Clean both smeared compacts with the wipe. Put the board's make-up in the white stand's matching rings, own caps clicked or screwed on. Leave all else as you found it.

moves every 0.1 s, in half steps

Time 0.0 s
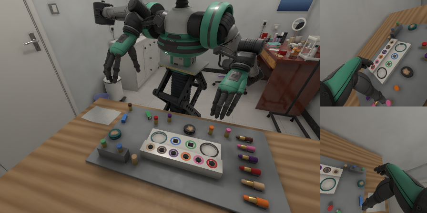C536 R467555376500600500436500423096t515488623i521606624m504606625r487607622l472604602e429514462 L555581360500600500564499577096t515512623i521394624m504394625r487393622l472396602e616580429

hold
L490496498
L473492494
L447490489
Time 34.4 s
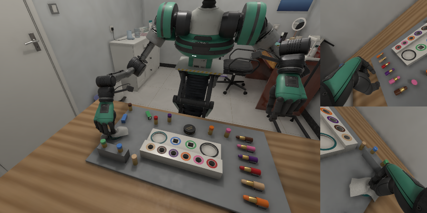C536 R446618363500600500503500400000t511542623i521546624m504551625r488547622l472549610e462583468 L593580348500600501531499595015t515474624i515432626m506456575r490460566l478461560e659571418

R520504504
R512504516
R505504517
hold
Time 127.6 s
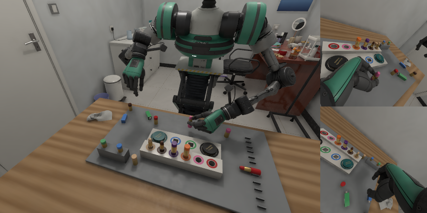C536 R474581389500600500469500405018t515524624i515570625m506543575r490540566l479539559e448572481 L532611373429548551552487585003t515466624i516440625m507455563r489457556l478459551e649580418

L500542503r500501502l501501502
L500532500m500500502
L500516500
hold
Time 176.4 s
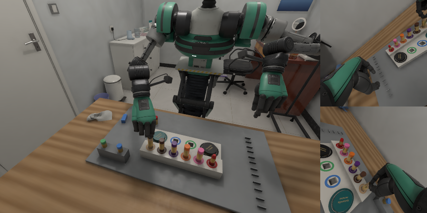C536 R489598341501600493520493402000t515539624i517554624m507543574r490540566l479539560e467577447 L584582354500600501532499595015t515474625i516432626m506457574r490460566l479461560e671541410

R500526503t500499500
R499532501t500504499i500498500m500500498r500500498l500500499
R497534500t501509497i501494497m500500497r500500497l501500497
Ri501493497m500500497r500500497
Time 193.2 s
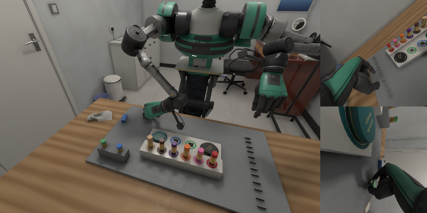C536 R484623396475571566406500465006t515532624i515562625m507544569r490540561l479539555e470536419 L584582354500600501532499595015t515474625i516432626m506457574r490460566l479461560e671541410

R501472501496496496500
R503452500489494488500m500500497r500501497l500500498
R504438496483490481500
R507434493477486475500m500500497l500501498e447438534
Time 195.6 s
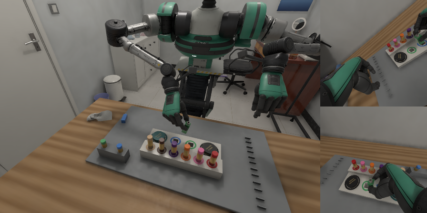C536 R525599352554583484460508409006t515532625i515562625m507545563r490542556l478542551e448531437 L584582354500600501532499595015t515474625i516432626m506457574r490460566l479461560e671541410

R527538468473486473500e504568510
R520544480477488475500e504568513
R509542489484490482500
R502532496491494490500
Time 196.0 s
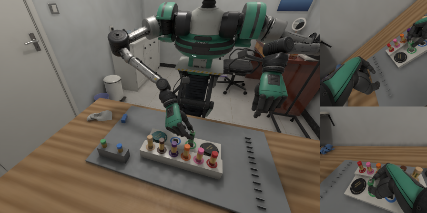C536 R529606348566572479469501405006t515532625i515562625m507545563r490542556l478542551e448542439 L584582354500600501532499595015t515474625i516432626m506457574r490460566l479461560e671541410

hold
R500504500
hold
hold
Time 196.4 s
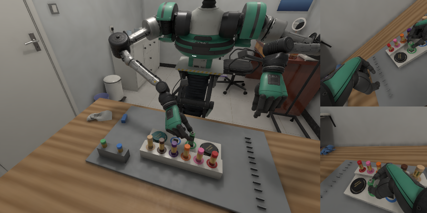C536 R529607348567571478469500405006t515532625i515562625m507545563r490542556l478542551e449545440 L584582354500600501532499595015t515474625i516432626m506457574r490460566l479461560e671541410

hold
R501506501
R501512501
R501514501
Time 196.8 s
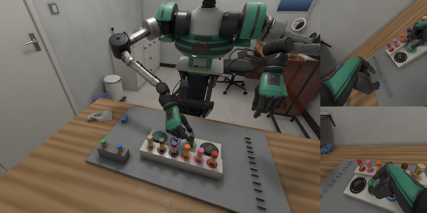C536 R529608348567571478469500405006t515532625i515562625m507545563r490542556l478542551e449546440 L584582354500600501532499595015t515474625i516432626m506457574r490460566l479461560e671541410

R500514500
R500514500
R500512500
hold
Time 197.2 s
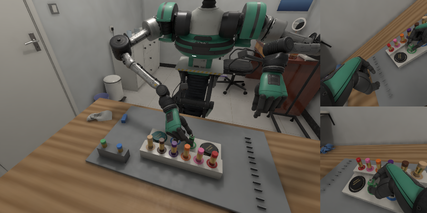C536 R529611348567571478469500405006t515532625i515562625m507545563r490542556l478542551e449548440 L584582354500600501532499595015t515474625i516432626m506457574r490460566l479461560e671541410

R500502500
R500500500
hold
hold
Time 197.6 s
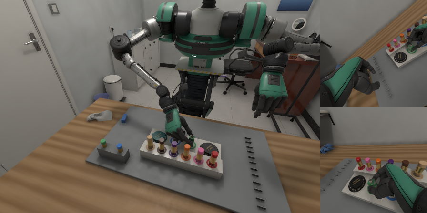C536 R529611348567571478469500405006t515532625i515562625m507545563r490542556l478542551e450548440 L584582354500600501532499595015t515474625i516432626m506457574r490460566l479461560e671541410

R500504500
R500510500
R500512500
R500510500
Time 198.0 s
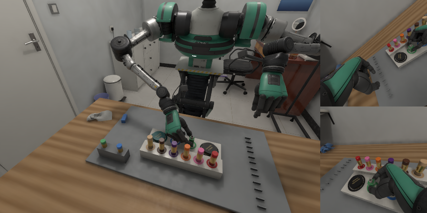C536 R529613348567571478469500405006t515532625i515562625m507545563r490542556l478542551e450550440 L584582354500600501532499595015t515474625i516432626m506457574r490460566l479461560e671541410

hold
R501504501
hold
hold
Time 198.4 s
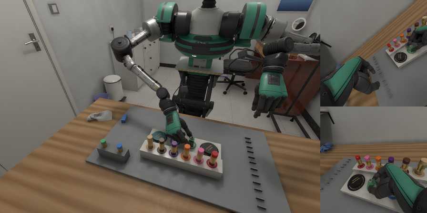C536 R529614348567571478469500405006t515532625i515562625m507545563r490542556l478542551e450550440 L584582354500600501532499595015t515474625i516432626m506457574r490460566l479461560e671541410

hold
Rt501508498i501493498
R499500501t499500500i500499500
Rt500499500i500501500
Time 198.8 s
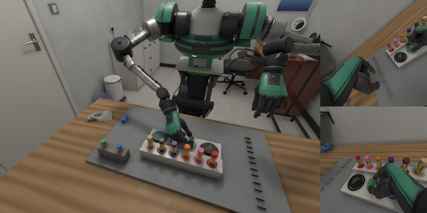C536 R529614348567571478469500405008t515531625i515563625m507545563r490542556l478542551e450550440 L584582354500600501532499595015t515474625i516432626m506457574r490460566l479461560e671541410

Rt500498500i500501500
Rt500498500i500502500
Rt500497500i500502500
R500500500t500493500i500507500m500498503r500500503l500499503
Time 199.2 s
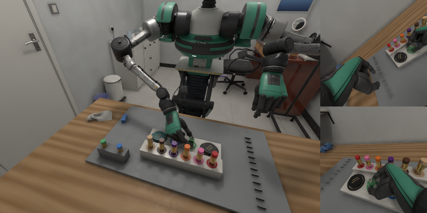C536 R529614348567571478469500405012t515529625i515566625m507545563r490542556l478542551e450551440 L584582354500600501532499595015t515474625i516432626m506457574r490460566l479461560e671541410

Ri500506500m499500506r500499504
Ri500503500m499500506r500498508l501498506
Rm499500506l500499504
R500488500499498501500m500500502l500500503
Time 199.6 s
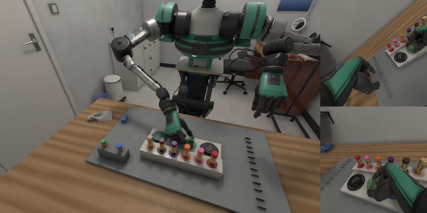C536 R529614348567571478469500405019t515523625i515570625m506544570r490540564l478540557e450551440 L584582354500600501532499595015t515474625i516432626m506457574r490460566l479461560e671541410

R500470500500498503500m500500502r500500502l500500502
R490444498501494510500t500501500m500500502r500500502e487438488
R475422496500490518500e483400483
R451416493501484526500m500500502l501500501
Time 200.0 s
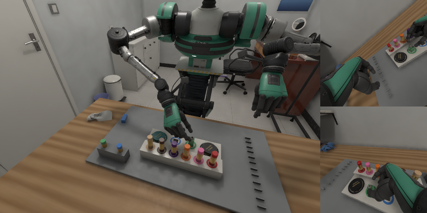C536 R526603348562576481474497403018t515524625i515570625m506544572r490540566l478539558e448540438 L584582354500600501532499595015t515474625i516432626m506457574r490460566l479461560e671541410

R425426492503480530500m500500502
R403440490503480530500
R390456491503482530500l500500501e507378510 Le500498500
R390470491503484527500e512404511 Le500498500
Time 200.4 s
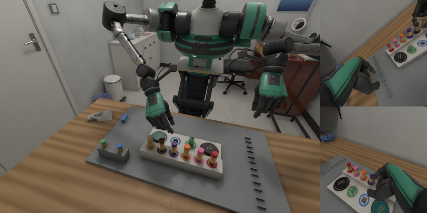C536 R506593346547588490487495401018t515524625i515570625m506544574r490540566l479539559e447515439 L584582354500600501532499595015t515474625i516432626m506457574r490460566l479461560e671541410

R396480488501484526500e501450516 Le500500500
R400488487502486523500e479506527
R397494490502484523500e461554540
R389498492502484523500e464560538
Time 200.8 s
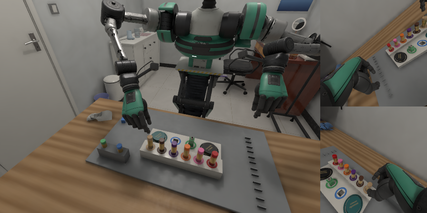C536 R485590344533594494498495400018t515524625i515570625m506544574r490540566l479539560e444513444 L584582354500600501532499595015t515474625i516432626m506457574r490460566l479461560e671541410

R383502492500484524500
R386504492501484526500
R387510491501484526500
R389514490500484527500
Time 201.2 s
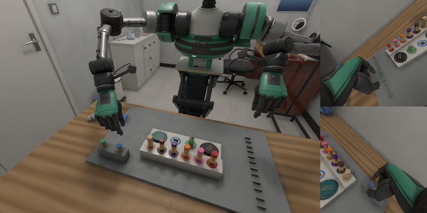C536 R461592343518598498509496400018t515524625i515570625m506544574r490540566l479539560e440521448 L584582354500600501532499595015t515474625i516432626m506457574r490460566l479461560e671541410

R397524490500482527500
R413530492501484526500e509518484
R442534495502488520500
R469530498501492516500
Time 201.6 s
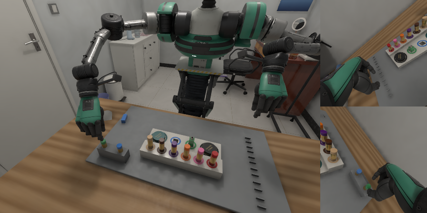C536 R445598342503600500519499402018t515524625i515570625m506544574r490540566l479539560e442525446 L584582354500600501532499595015t515474625i516432626m506457574r490460566l479461560e671541410

R490520498
hold
hold
hold
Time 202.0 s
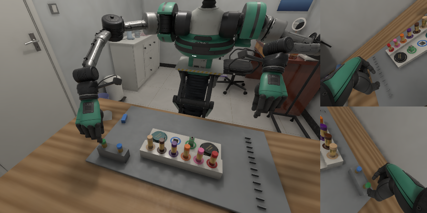C536 R444600341500600500520500402018t515524625i515570625m506544574r490540566l479539560e442527445 L584582354500600501532499595015t515474625i516432626m506457574r490460566l479461560e671541410

hold
R501514501
R503530500t500504500i500497500
R503538500t500509500i500492500
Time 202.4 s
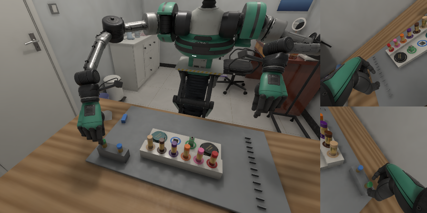C536 R444603341500600500520500402015t515526625i515569625m506544574r490540566l479539560e442528444 L584582354500600501532499595015t515474625i516432626m506457574r490460566l479461560e671541410

R501530499499500501500t500512500i500488500
R500518500t500503499i500498499
Rt501507498i501494498m500500499r500500499l500500499
Rt501511496i502490496m500500497r500500497l501500497
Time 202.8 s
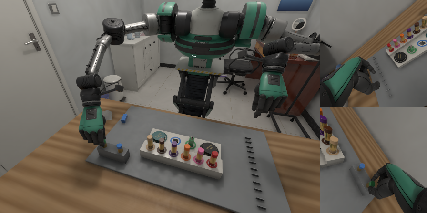C536 R444607341500600499520499402006t515532624i516563625m506544574r490540566l478539559e443530444 L584582354500600501532499595015t515474625i516432626m506457574r490460566l479461560e671541410

Rt501512497i501489497
Rm500500497r500500497
Rm500500497r500500497l500500498
Rm500500497l500500498
